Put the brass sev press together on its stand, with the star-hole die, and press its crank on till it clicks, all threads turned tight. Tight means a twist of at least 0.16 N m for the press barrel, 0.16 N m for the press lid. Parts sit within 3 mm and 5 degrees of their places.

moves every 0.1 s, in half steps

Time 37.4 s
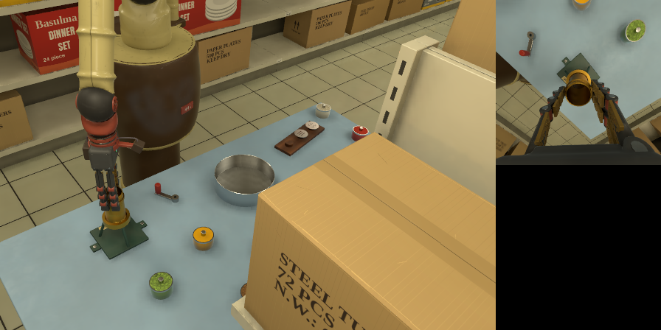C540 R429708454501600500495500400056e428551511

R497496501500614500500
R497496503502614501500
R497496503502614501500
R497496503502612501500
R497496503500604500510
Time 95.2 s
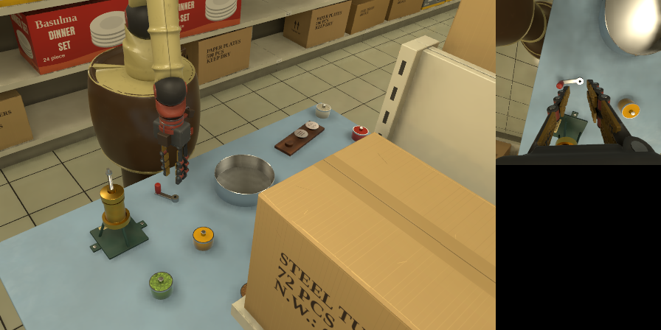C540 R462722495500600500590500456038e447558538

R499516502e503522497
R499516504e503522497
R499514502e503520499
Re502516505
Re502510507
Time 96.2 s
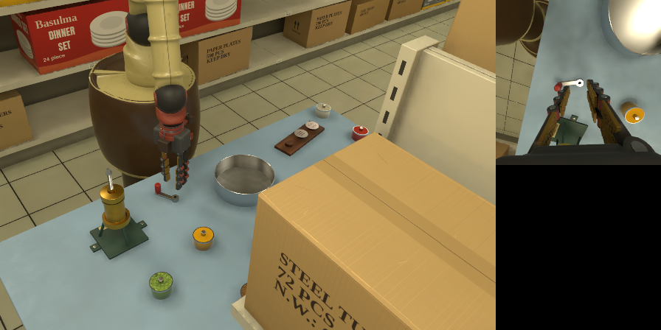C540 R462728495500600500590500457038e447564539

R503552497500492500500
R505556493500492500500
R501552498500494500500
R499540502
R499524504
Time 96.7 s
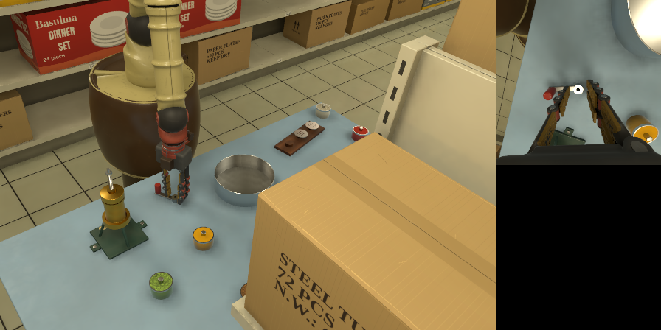C540 R463740493500600501592501462038e450574528

R499510502
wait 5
R500498504
hold
hold
R499498504
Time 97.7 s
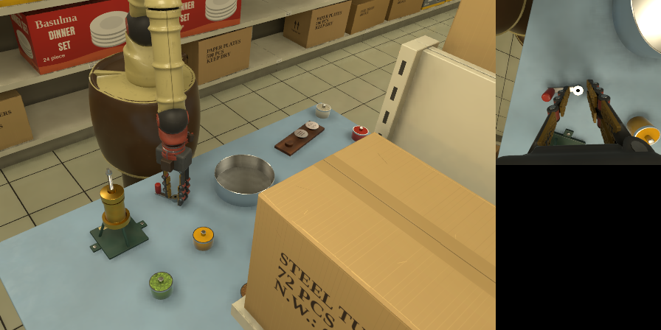C540 R463742493500600500592500462038e451575527

hold
hold
R499500504
R499500504500500500462
hold
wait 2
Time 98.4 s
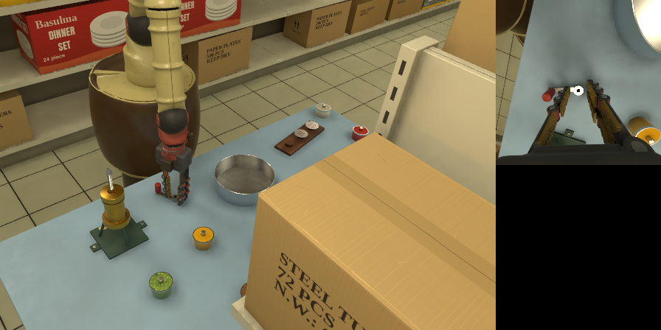C540 R463742493500600500592501462038e451575527

hold
hold
hold
R499500502
hold
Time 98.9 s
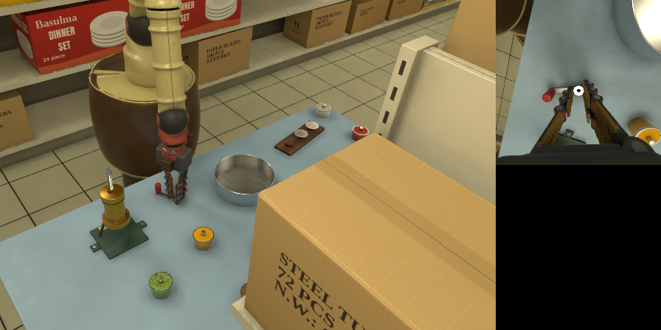C540 R463742494500600500592501462020e451575527

hold
R499496502
R499480502
R499458502500502500500
R499432502500504500500
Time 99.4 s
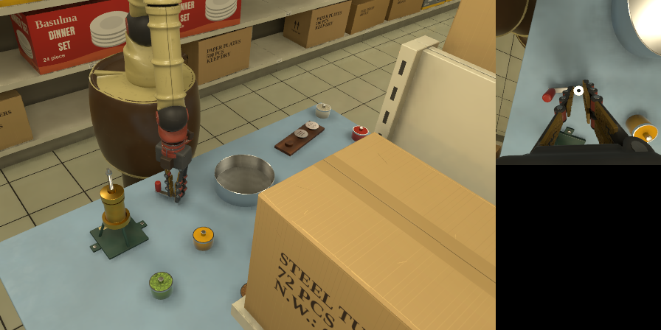C540 R463739494500600500592500461019e450572530

R500414500500506500500
R497402497500506500500
R494396493500506500500
R490394488500506500500
R484394481502506501500
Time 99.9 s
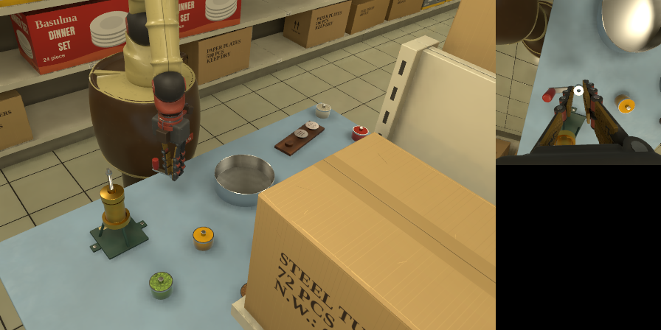C540 R462714492500600499590499457019e443558547

R477398476502506501500
R472402468502506501500
R464408459501506503500
R456414451499506502500
R448424444499506502500
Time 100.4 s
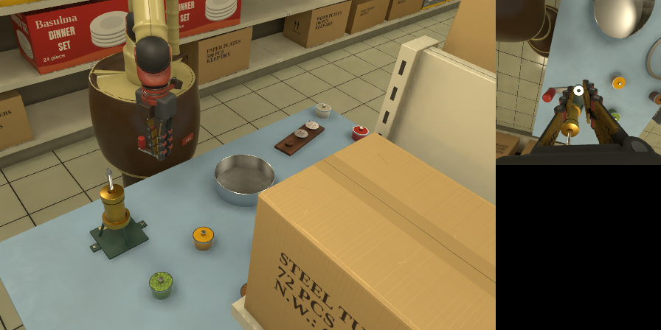C540 R454690483500600500588500452019e436550558

R442434438500506500500
R440444432499506502500
R437452429499508502500
R437456429499506502500
R436458431499506502500
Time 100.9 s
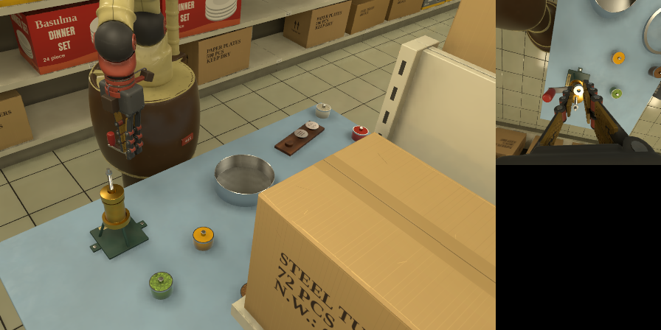C540 R438676465501600501585500447019e431551552

R442466438499506502500
R451478449499506502500
R466494466497506501500
R479504481
R491504495
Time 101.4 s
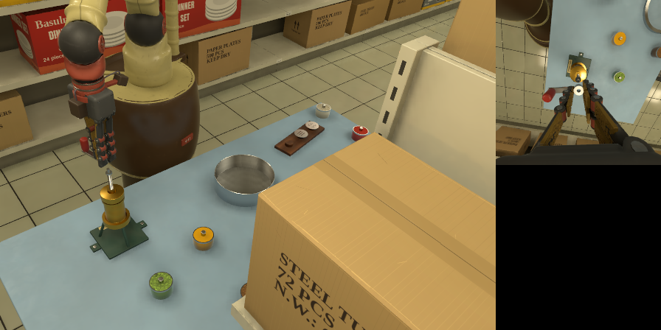C540 R427673452500600500582500442019e428554545

hold
hold
hold
hold
R505506508
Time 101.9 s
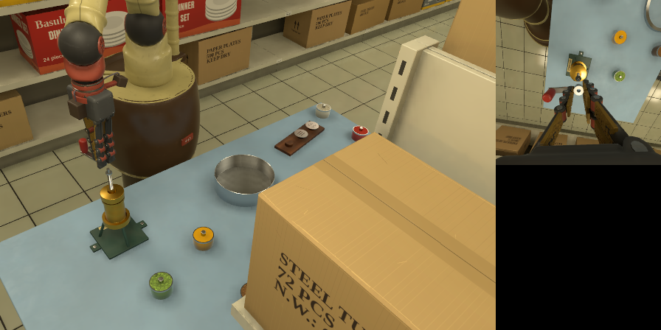C540 R427673452500600500582500443019e428554544

R510516514
R512520519
R509516516
R506510513
R502506507
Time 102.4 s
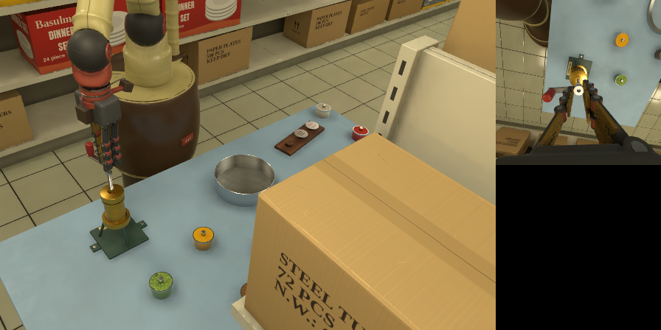C540 R429678455500600500582500443019e428554545

R499504502
R499506502
R499508502
R500508504
R500508504
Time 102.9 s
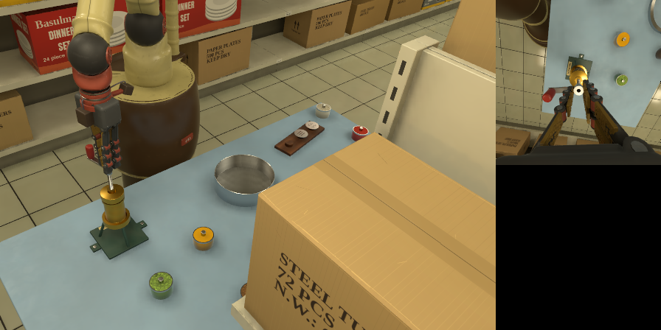C540 R429680455500600500582500443019e428555544

hold
hold
hold
R500504504
R500514504
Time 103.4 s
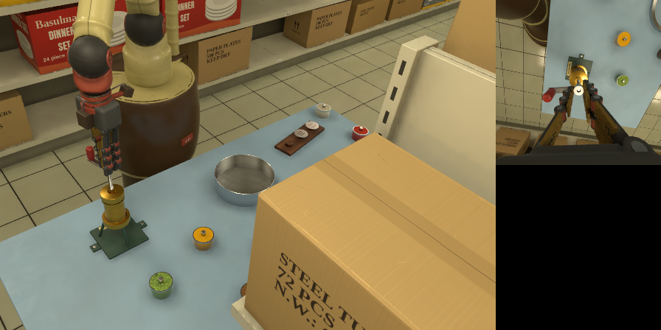C540 R429681455500600500582500443019e428555543

R500522504
R500526504
R500530504
R500530504
R502532505
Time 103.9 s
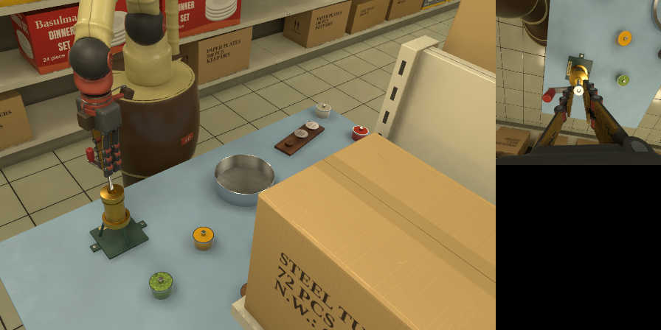C540 R429682455499600499582500443019e428556541

hold
hold
R500518504
R500506504
R500498504
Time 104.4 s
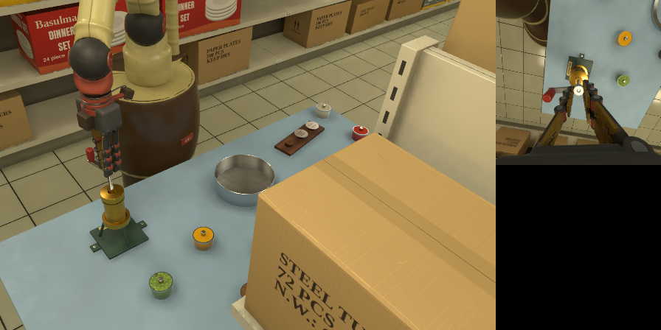C540 R429682455499600500582501443019e429556542

R500492504
R500490504
hold
hold
R500492504
R500496504500500500519
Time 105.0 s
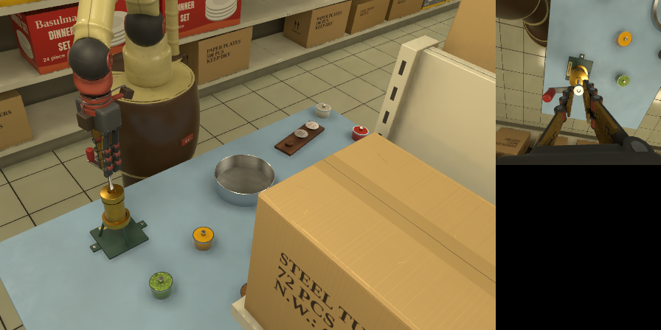C540 R428682455499600500582501443019e428555543

hold
hold
R500496504
hold
hold
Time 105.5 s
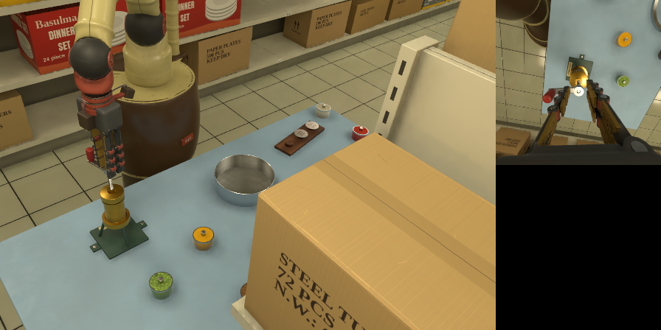C540 R429682455499600500582501443039e429555542

R499496502
R499484502
R499470504499500497500
R495456507490500492500
R494450511482502485537
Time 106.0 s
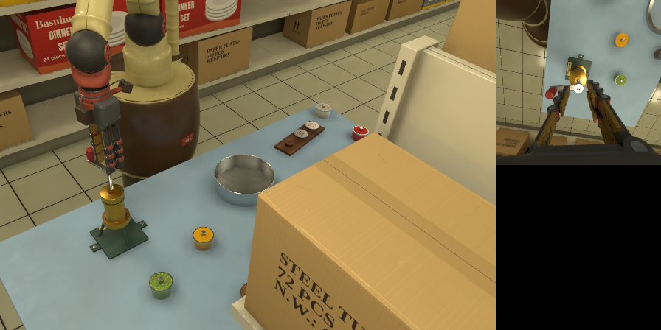C540 R429677455502600498582497443038e428553546

R490446515475500480500
R487448518472500477500
R483452522471500474500
R480458525471500474500
R476464529472500477500
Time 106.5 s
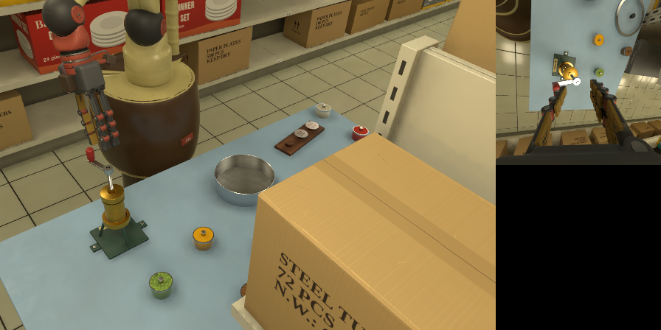C540 R426666459520595476579470446053e424547566

R475468533474500479500
R475472531475500480500
R476480529479500481500
R481488523484500485500
R488492515488500491500
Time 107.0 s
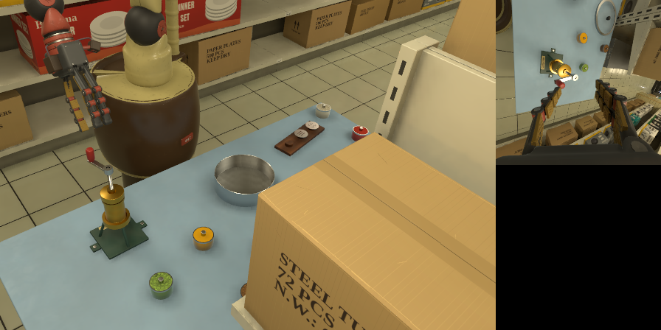C540 R419659467538581455570443456075e423546579

R495494509493500495500
hold
hold
hold
hold
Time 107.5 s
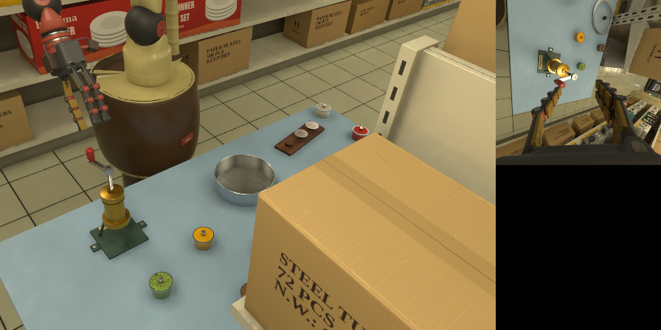C540 R418659467540579453569441458075e423546580

hold
hold
hold
hold
hold
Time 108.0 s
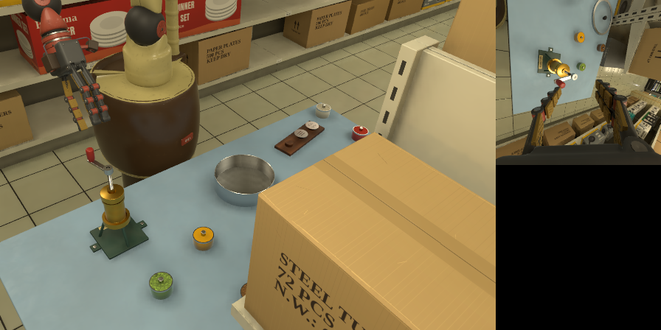C540 R418659467539579453569441458075e423546580

done
